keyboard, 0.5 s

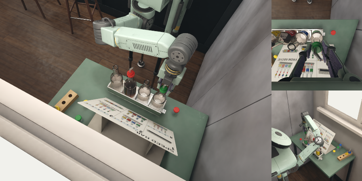R 158 601 311, 0 100 -1, 89 0 -46, 34. Base. Camera 847, 5 90 44, 100 -5 0

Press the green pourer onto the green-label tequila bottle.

> r10 z12
